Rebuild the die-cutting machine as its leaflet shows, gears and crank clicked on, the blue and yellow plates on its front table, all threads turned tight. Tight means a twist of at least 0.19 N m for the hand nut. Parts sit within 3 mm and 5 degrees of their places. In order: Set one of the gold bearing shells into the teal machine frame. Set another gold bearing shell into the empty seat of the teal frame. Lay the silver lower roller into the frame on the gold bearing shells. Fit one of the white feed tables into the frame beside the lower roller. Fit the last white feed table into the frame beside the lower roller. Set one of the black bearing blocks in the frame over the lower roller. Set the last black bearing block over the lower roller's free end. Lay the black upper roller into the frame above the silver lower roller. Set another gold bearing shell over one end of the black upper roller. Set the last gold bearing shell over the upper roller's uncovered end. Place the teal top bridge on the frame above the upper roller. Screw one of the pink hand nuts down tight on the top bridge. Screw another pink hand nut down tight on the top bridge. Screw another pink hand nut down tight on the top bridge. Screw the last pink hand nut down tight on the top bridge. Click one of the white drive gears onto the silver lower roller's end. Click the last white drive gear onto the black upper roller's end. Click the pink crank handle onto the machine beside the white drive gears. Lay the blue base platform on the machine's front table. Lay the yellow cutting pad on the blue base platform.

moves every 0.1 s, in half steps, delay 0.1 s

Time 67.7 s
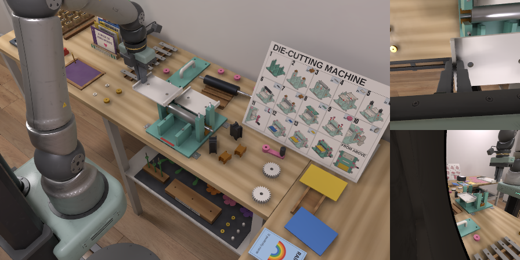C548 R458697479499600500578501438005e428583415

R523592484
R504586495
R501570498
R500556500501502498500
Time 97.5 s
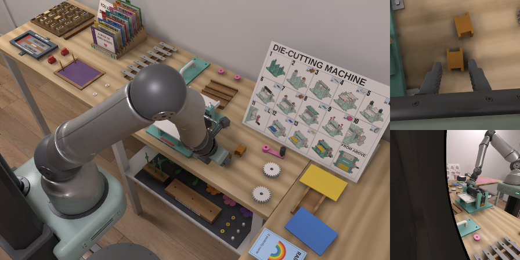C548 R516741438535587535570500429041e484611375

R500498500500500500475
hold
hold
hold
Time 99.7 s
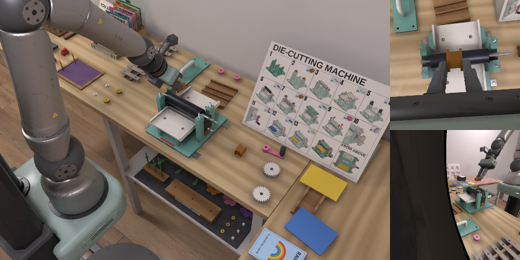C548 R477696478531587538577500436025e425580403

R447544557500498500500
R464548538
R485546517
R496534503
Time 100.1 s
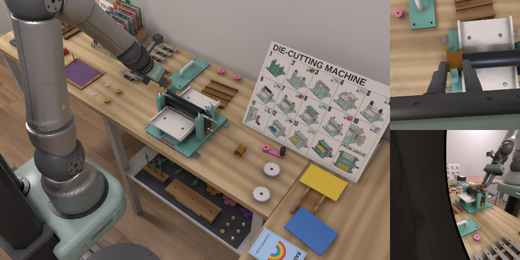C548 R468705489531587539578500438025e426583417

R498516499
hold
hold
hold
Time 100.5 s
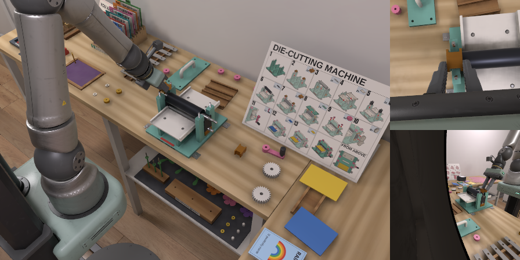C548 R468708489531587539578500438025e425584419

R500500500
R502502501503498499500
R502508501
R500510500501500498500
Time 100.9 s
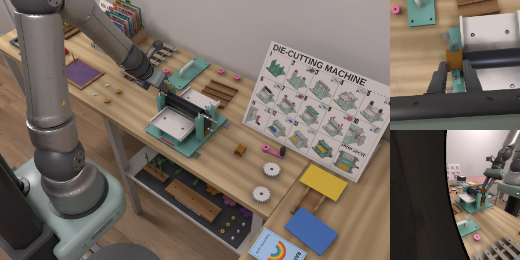C548 R468709489530587539579500438025e425584420

R500512500
R498512499
R500500500500500500500
R500494500500500500500
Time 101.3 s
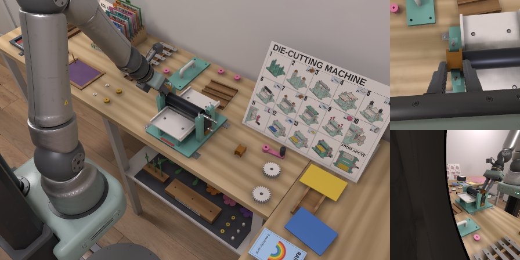C548 R468711489531587539579500438025e427585421

hold
hold
hold
hold
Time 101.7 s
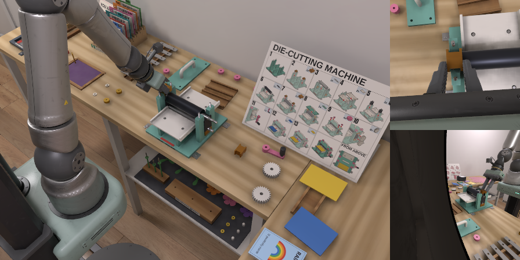C548 R468710489531586539578500438025e427585421

R500494500
R500488500
R499490502
hold
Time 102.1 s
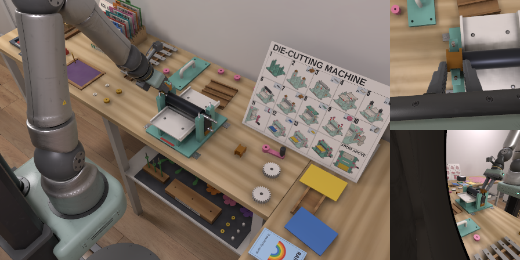C548 R468709489531586540578500438025e425584420

R500498500
hold
hold
hold
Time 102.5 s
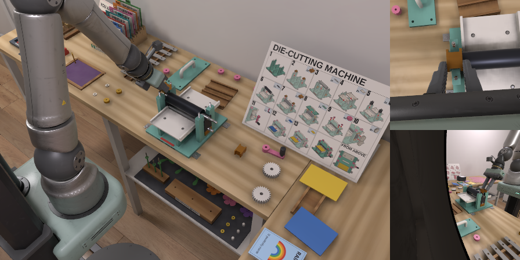C548 R468709489531586539579500438025e425584420

R502502501502500501500
R502504501
R500508500500500500500
R501510498
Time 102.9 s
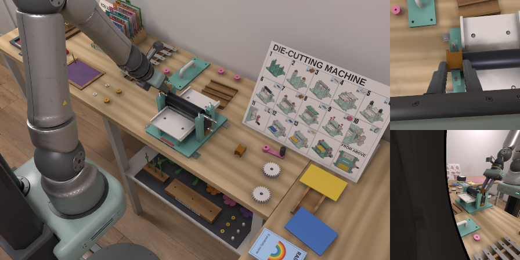C548 R468710489531586540579500438025e426584420

R500510500
R500510500
R501512503
R502510501
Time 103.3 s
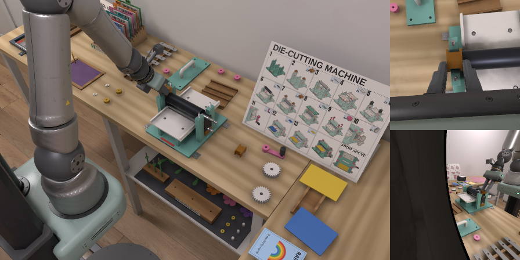C548 R468712489531587540579500438025e429585421

R502510501
R502512501
R501510503
R501506503
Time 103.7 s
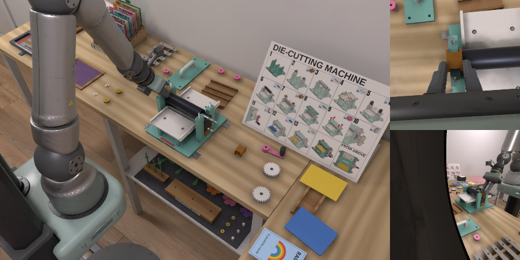C548 R468715489531587540579500438025e433586423

hold
R500500500
hold
hold
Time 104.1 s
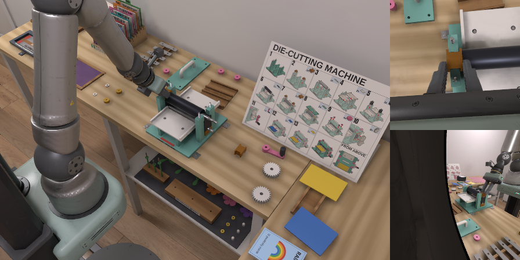C548 R468715489531586540578500438025e433586423

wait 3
R501498503500500500510
R501498503500500500508
R500500500
hold
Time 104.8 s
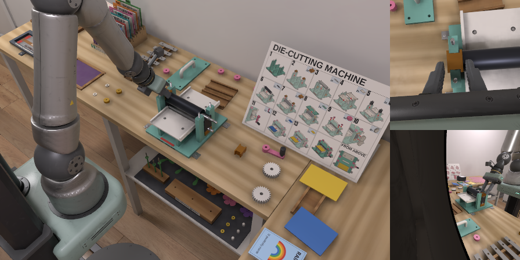C548 R468715489531586540578500438033e433586423

hold
hold
R497484496
R494468493
R493462492
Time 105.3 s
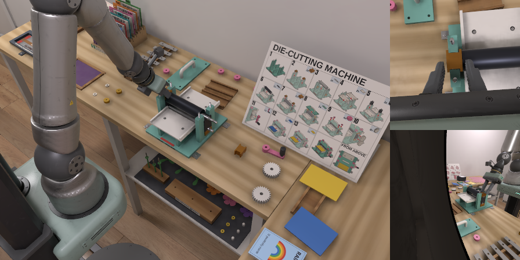C548 R468712488531586540578500438033e429585420

R498468495499494497500
R502474496495488496500
R504476495493484492500
R504476495493484492500
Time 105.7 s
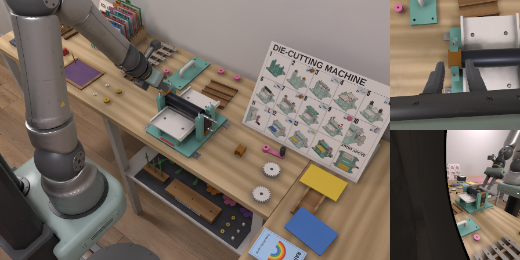C548 R467706487531586540582497443033e424582414

R503476495492484494500
R503476495492482494500
R509476491492476489500
R519472483490466484500
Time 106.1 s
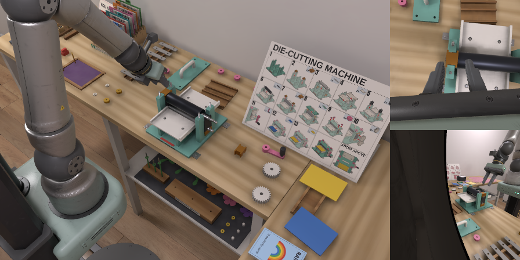C548 R468700486531587539589489455033e425581408

R524470476486458482508
R531474472483456481500
R536482470483454479500
R538490467483452479500
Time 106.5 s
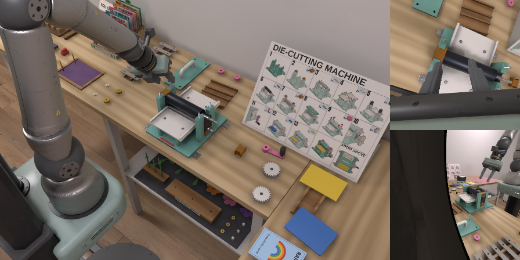C548 R474694481530587539595473486041e423580401

R542496462482450476500
R544500463481446475500
R545506461481444475500e519500487
R546510458481442474500e530502483
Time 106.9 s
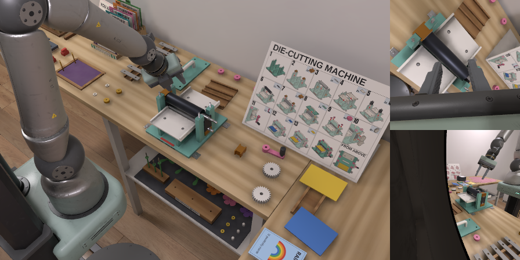C548 R483694473530587540587458526041e425580399

R554516450477434469500
R559520450476432467500
R552522456479436470500
R548524459480438473500
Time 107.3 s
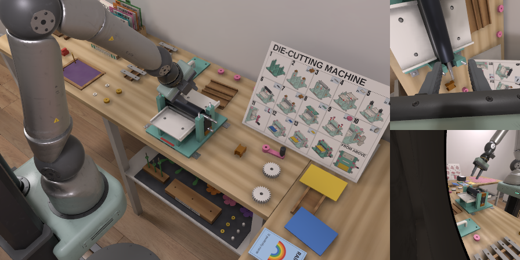C548 R494697463530587540555450567041e435581393

R550526459480440473500
R547528460478440472500
R546532460478440472500
R547536460480440473500
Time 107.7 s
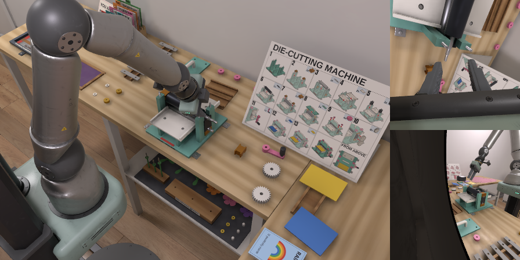C548 R505703454530587540506457590041e448585386

R548538463481440471500
R547540462481440471500
R544546463480440473500
R546550464480442473500
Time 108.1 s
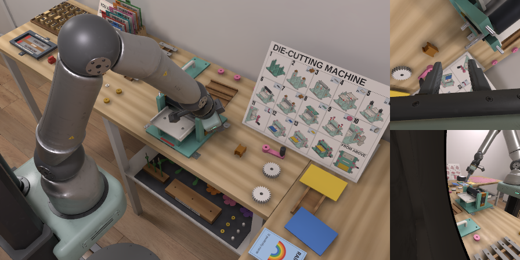C548 R515712446529587540456475586041e462592379

R541558469480442473500
R539564474481444474500
R529564485487460481500e542526551
R519556498e530516587
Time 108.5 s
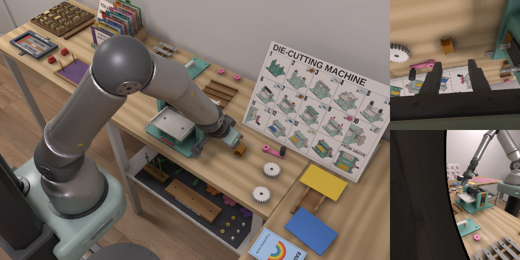C548 R524726439529587541421498561041e474600382

R508534506498498499500e515508571
R505512503e503502532
hold
hold
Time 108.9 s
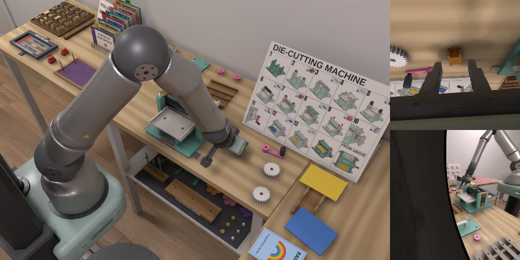C548 R526733440529587541419500558041e476601391

R507516508
R514534518e524522553
R517540521e524524562
R513532515e517522552
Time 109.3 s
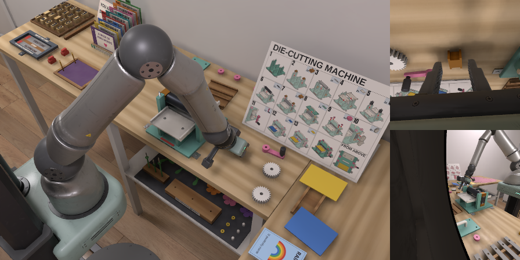C548 R528737442529587540419500558041e479605400

R506518505e508512530
hold
R500500500
hold
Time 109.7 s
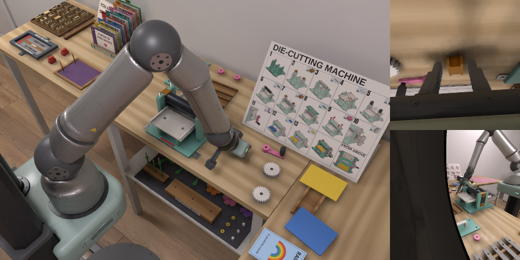C548 R529741444529587540419500559041e481607404

hold
R500500500500500500476
hold
hold
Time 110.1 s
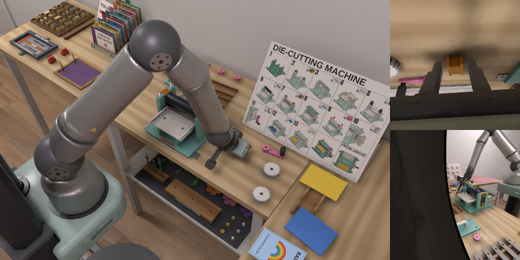C548 R529741444529587540419500559024e481607404

hold
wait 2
R500472500500500500490
R497446501
R498442499500498500500
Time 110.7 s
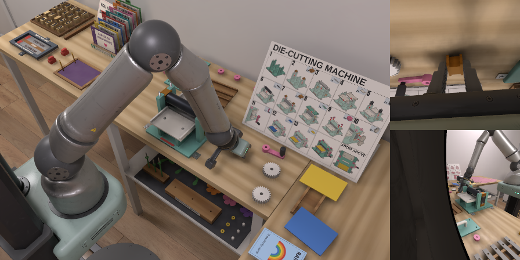C548 R529737444529587540419500559025e477603399

R500450500498496499500e477478445
R503454499498496499500e468474489
R500454500498496499500
R496458503488480497500
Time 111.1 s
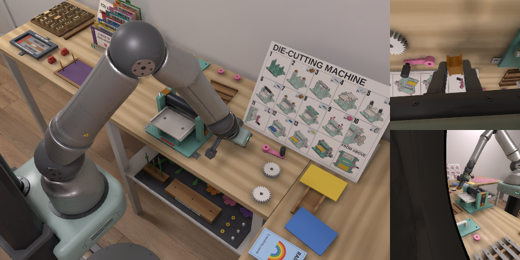C548 R529726444529587540417501556025e470597396

R491464505475458493500
R488470507467444491500
R485472508467438491500
R484474510468436494500
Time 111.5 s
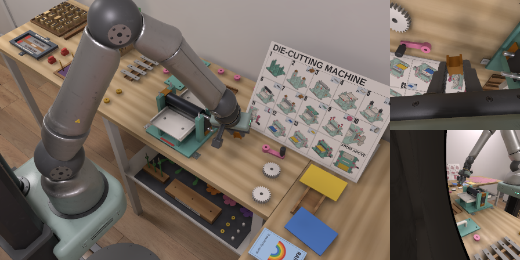C548 R527718445522592531404514525025e460592410

R483476512469436496500e468498549
R482478514471436500500e470502554
R482478516473434501500e473504553
R482480516476434504500e476506551
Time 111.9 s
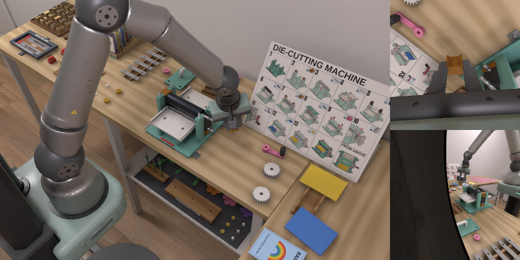C548 R523712448511598518405516472025e453592421

R479480517477434507500e479510550
R482482516479434508500e480514548
R482482516482434509500e482516547
R481482517483434512500e484518548
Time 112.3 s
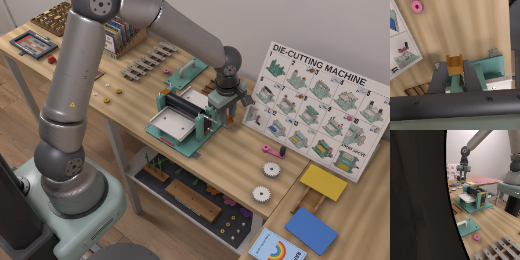C548 R519708451501600504432503427025e448595432

R481482517484434515500e483520550
R479484517485432517500e491520538
R478484518488434521500e503514521
R478484518490434522500e508512515
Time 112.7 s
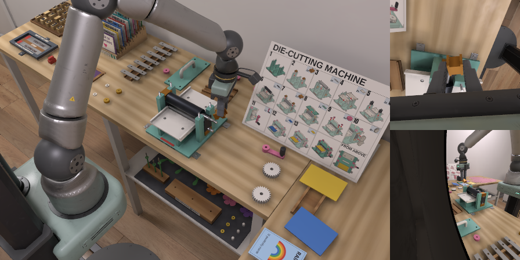C548 R514704455490599489478487403025e446599440

R480486519493434525500e504518524
R480490519493442523500e501522531
R488494512498466514500e499514522
R494498504499490506500e499506506
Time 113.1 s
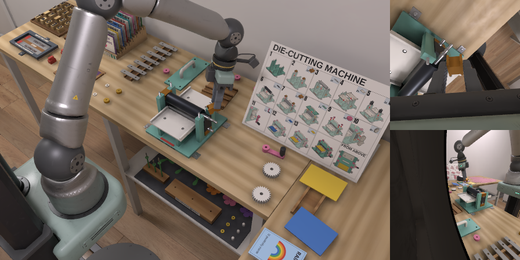C548 R510701460481596477525482405025e446602445

hold
hold
hold
R502494501501512494500
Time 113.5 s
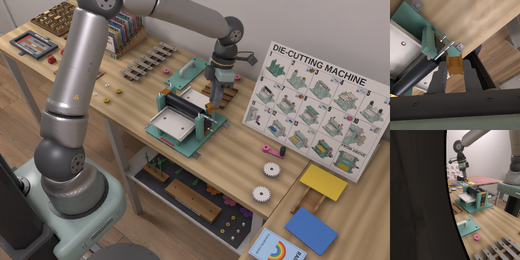C548 R510701460480595477526483405025e447603445

R502488501501526487500
R499484502502534486500
R499484502505538485500
R499486502505540485500
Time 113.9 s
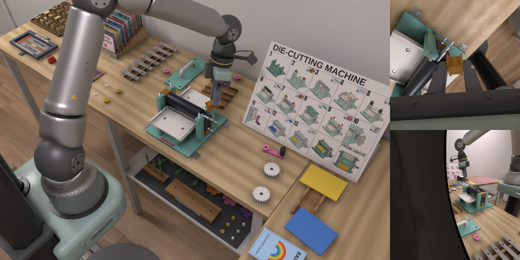C548 R510699460484597482505483402025e443599443

R498486504505542485500
R496490503504542486500
R495490502506540487500
R495490502508540488500e471488495
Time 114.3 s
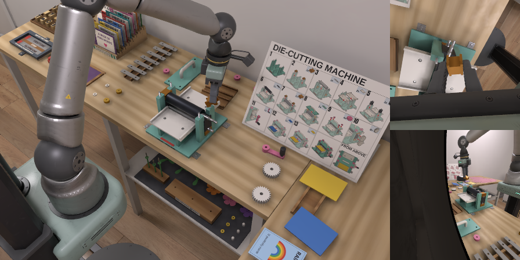C548 R509696460491599490472488405025e437596440

R493492501508540488500e466494506
R493494501507540490500e467494504
R493494501509540491500
R493496501511542492500
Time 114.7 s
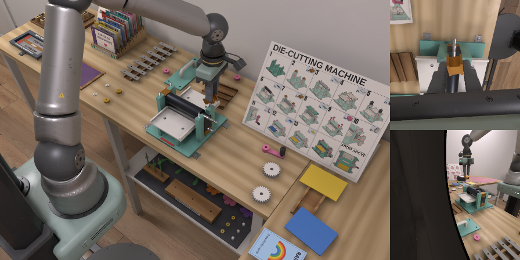C548 R508695461498600498443497418025e431594440

R491498500511542492500
R492500503512540493500
R493500501511540494500
R491502500511540494500
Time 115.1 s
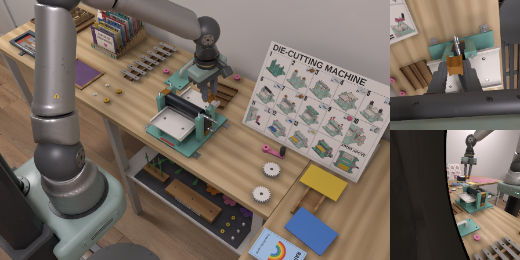C548 R506694461504600506420507440025e426592437

R490502502513540495500
R493504501515540496500e479494492
R493504501515540496500
R493504501514540498500
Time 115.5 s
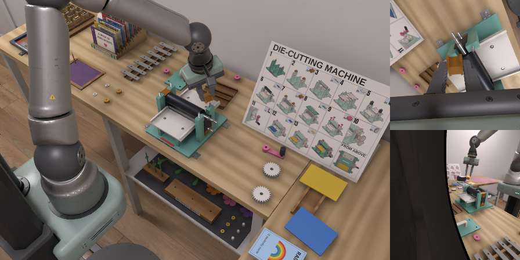C548 R504695461511598515406515469025e422590435

R493506501516540499500
R495508502518540500500
R495506502518540500500
R495508502517538501500
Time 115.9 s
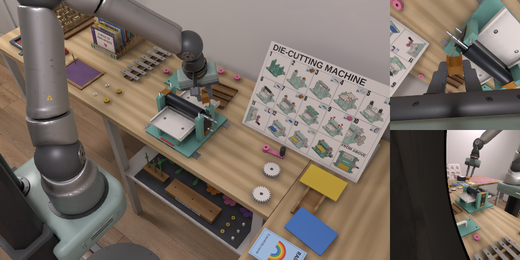C548 R503697462518596522402518502025e420588432

R495510502519538502500
R495510502519538502500e504490478
R495508502521538503500
R497510501522538504500
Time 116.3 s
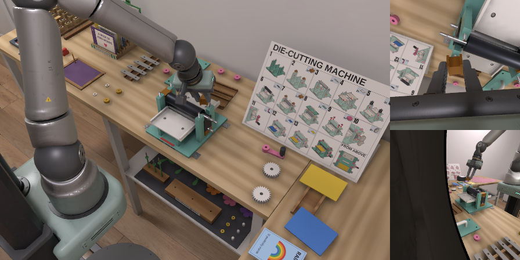C548 R502699462524592530407514533025e420586428

R497512501522536506500
R497516501520534505500
R497520501518530504500
R500532500512518503500
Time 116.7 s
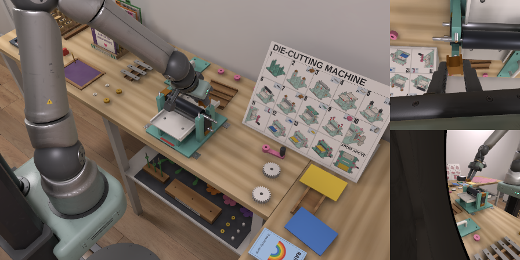C548 R501702462530588537419503559025e423586425

R500540500
R500526500
R500506500
hold
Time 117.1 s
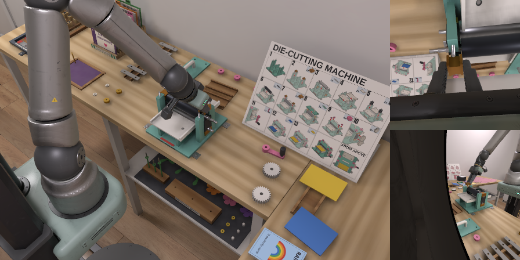C548 R501708462531587538422500563025e426588429

R500500500
hold
hold
R498504499
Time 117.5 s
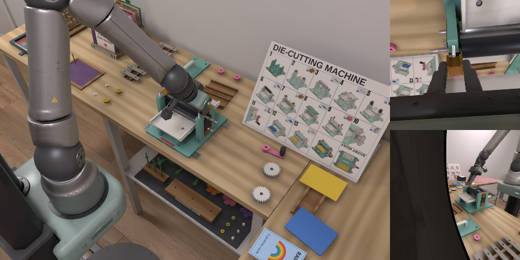C548 R501708462531587538422500563025e426588429

R498508499503500499500
R498510499
R498510499
R499510502
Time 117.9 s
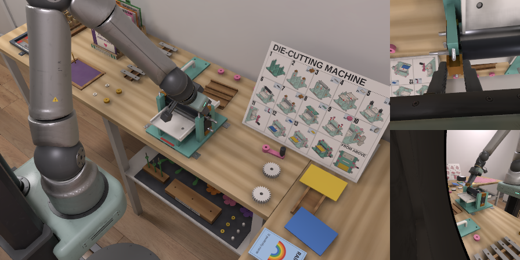C548 R501710462531586539422500563025e427589431

R500510500
R500510500
R500510500
R500510500
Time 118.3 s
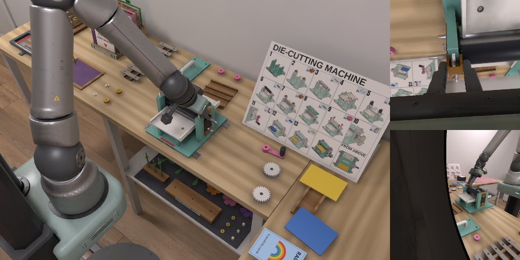C548 R501713462531586539422500563025e428590434

R500510500
R500510500
R500508500
hold
